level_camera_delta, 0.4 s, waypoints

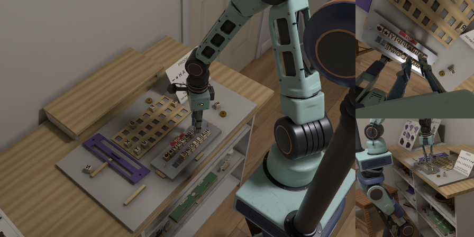R 45 998 836, -1 100 0, -15 0 99, 24. Base. Camera 1095, -1 76 66, 100 2 0

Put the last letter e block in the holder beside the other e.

R552500597500588500500 B500500500
